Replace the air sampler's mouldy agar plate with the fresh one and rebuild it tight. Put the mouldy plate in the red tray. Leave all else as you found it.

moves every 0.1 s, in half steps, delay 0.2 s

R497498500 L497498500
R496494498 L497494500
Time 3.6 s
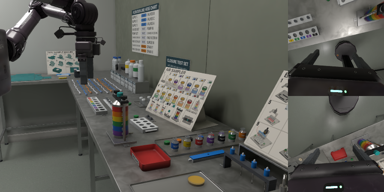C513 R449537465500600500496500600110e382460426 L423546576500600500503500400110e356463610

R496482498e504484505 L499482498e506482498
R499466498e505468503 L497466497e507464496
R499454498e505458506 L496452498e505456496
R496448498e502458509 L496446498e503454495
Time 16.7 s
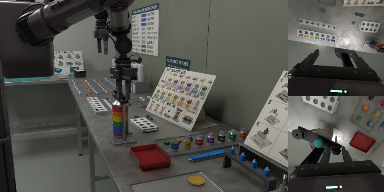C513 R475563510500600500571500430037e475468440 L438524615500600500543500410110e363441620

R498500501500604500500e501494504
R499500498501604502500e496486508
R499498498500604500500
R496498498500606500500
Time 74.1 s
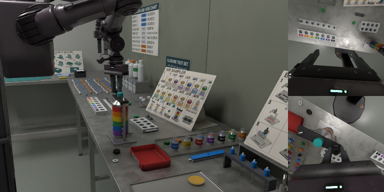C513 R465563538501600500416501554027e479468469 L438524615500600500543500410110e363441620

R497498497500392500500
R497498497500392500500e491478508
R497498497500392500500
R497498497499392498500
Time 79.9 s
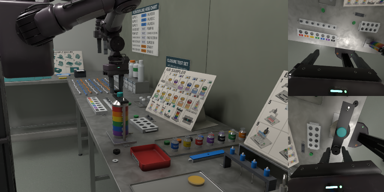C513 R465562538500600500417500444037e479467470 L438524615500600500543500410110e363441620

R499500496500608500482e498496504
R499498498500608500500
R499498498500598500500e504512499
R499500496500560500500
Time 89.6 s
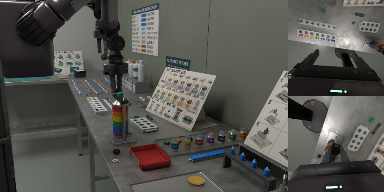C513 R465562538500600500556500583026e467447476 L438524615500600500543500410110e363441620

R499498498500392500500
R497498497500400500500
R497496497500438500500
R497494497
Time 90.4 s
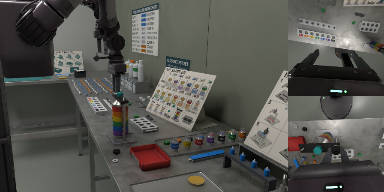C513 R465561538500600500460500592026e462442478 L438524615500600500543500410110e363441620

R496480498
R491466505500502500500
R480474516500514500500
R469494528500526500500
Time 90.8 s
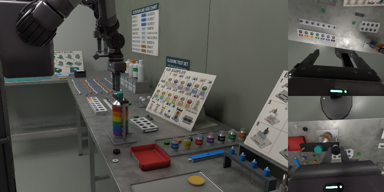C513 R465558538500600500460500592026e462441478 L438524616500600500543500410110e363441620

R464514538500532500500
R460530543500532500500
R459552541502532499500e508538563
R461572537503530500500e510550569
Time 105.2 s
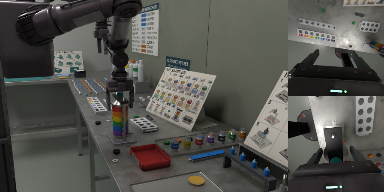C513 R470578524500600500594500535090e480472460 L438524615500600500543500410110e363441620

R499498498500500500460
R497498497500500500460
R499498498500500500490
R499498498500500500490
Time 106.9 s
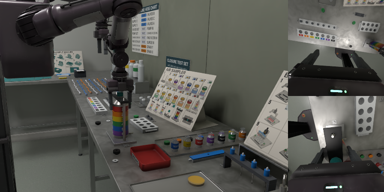C513 R470577524500600500594500535071e480471459 L438524615500600500543500410110e363441620

R489426509
R480430519
R465456542
R453484559
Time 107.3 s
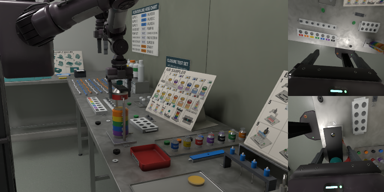C513 R470563525500600500594500535071e478465456 L438524615500600500543500410110e363441620

R446500567e496494583
R446504567
R448518563
R452534555
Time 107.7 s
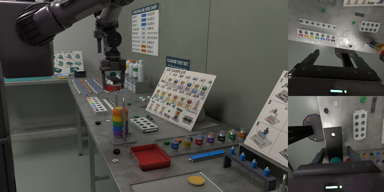C513 R460558537500600500594500535071e476461470 L438524615500600500543500410110e363441620

R460550546
R470562535
R482574520
R492580506
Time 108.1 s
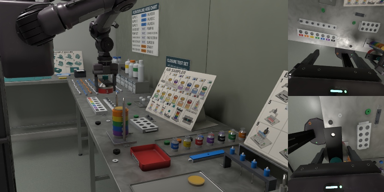C513 R450565550500600499594500535071e475466487 L438524616500600500543500410110e363441620

R499582498
R499582496
R499582496e498548523
R500580497e497548521
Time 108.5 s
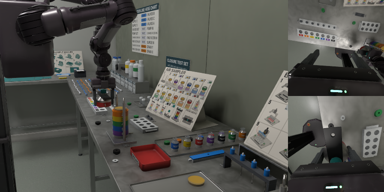C513 R448583553500600500594500535071e475477495 L438524616500600500543500410110e363441620

R499572498e495546519
R497562497
R500546497
R500530497
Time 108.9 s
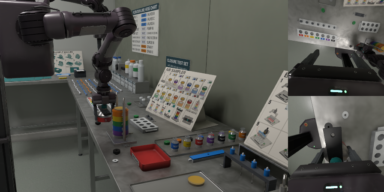C513 R448602553500600500594500535071e474488500 L438524616500600500543500410110e363441620

R499520496
R499516496
R497508497
R499500498
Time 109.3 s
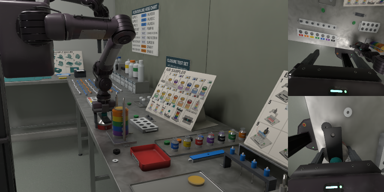C513 R448610553500600500594500535071e474493502 L438524616500600500543500410110e363441620

hold
hold
R500500497500500500518
hold
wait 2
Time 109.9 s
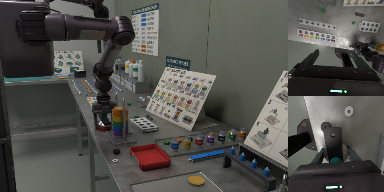C513 R448612553500600500594500535071e473494502 L438524616500600500543500410110e363441620

hold
hold
hold
hold
R499478498
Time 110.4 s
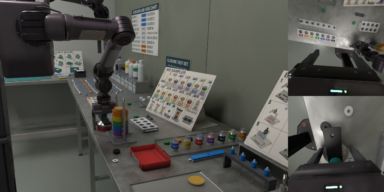C513 R448612553500600500594500535089e473494502 L438524616500600500543500410110e363441620

R499454498
R497428497
R499410496
R504400492
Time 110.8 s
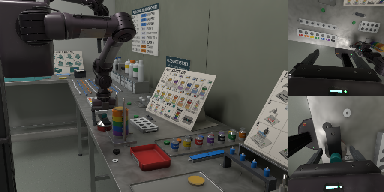C513 R448605553500600500594500535089e474491501 L438524616500600500543500410110e363441620

R507398486
R515400475
R523404465
R528408459e500438438
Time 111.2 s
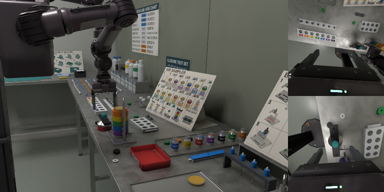C513 R449583551500600500594500535089e476478494 L438524616500600500543500410110e363441620

R530412455
R540426444
R548444432
R553468426
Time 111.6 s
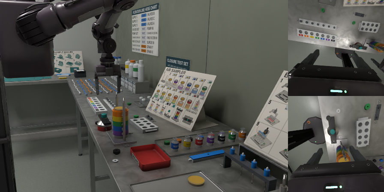C513 R456562542500600501594500535089e476464479 L438524615500600500543500410110e363441620

R554484427
R543492442
R527494460
R510498481
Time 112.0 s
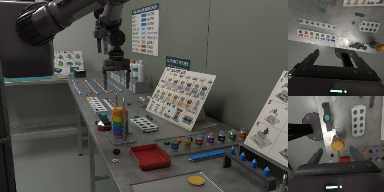C513 R468556527500600500594500535089e476461459 L438524615500600500543500409110e363441620

hold
hold
hold
R499514498
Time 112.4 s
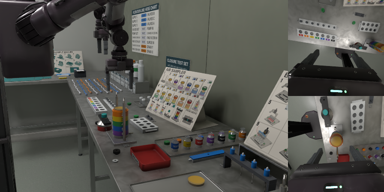C513 R470556523500600500594500535089e476461454 L438524615500600500543500410110e363441620

R500532497
R500552497e511520517
R499566498
R497572500
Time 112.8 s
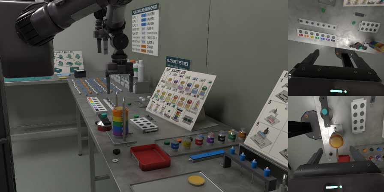C513 R470561524500600500594500535089e477463455 L438524615500600500543500410110e363441620

R497572500
R499558498
R499542498
R499530498
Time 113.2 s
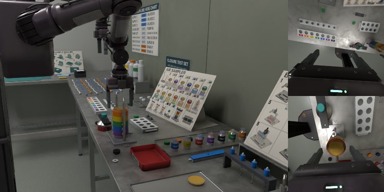C513 R470577524500600500594500535089e480470460 L438524615500600500543500410110e363441620

R497520497
R499510498
hold
hold
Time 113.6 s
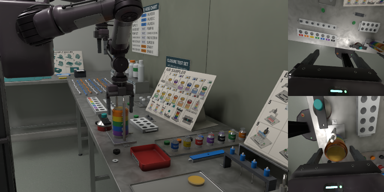C513 R470583524500600500594500535089e481474462 L438524615500600500543500410110e363441620

R497498497500500500460
R497498497500500500460
R499498498502500499460
hold
R499500498500500500500
R499500498500500500460
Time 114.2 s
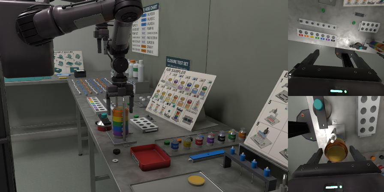C513 R470583524500600500594500535087e481475462 L438524615500600500543500410110e363441620

R499500498500500500490
R499500498500500500490
R497500497500500500490
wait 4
R499480498
R499456498
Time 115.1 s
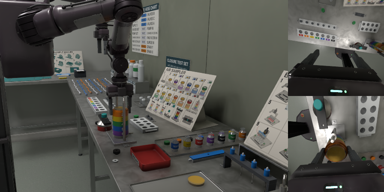C513 R470583524500600500594500535071e481475461 L438524615500600500543500410110e363441620

R499430498e486458486
R499412498
R497408505500502500500
R496418511500508500500
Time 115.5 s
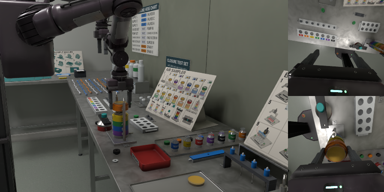C513 R470574524500600500594500535071e480469459 L438524615500600500543500410110e363441620

R494450518498520501500
R495480525498530501500
R494494531500534500500
R494496534500534500500
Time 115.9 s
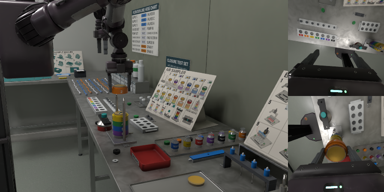C513 R470558526500600500596500527071e477462457 L438524615500600500543500410110e363441620

R491498533502534499500
R491498533502536499500
R493498532500536500500
R493500532500534500500
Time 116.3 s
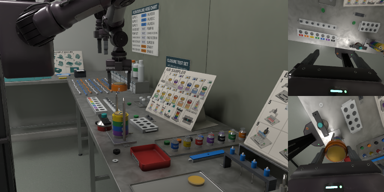C513 R469557534500600500600500501071e477463464 L438524616500600500543500410110e363441620

R494500534502534499500e496500537
R493500532502534499500e492490538
R493500529500534500500e491490536
R493504529501534502500e494500534
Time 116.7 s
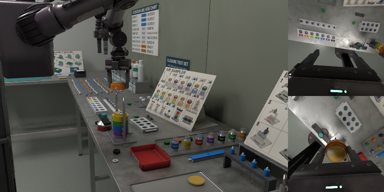C513 R467557542500600500596500473071e477464472 L438524615500600500543500410110e363441620

R494512531502536499500
R494524531502536499500
R492544535500534500500
R492562538500534500500
